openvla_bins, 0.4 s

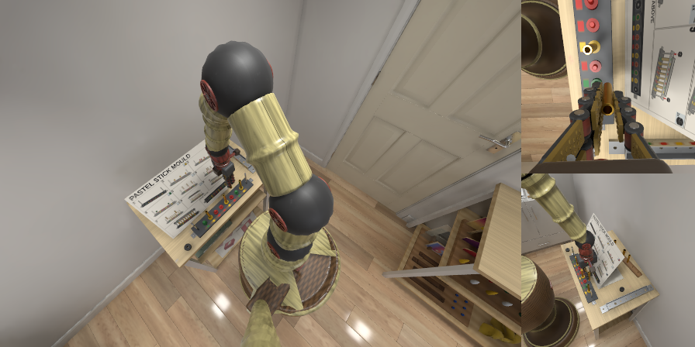R -158 39 927, 0 50 86, -76 -56 33, 13. Base. Camera 1755, 0 -51 -86

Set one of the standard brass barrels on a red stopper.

128 154 133 128 128 128 0 128 128 128
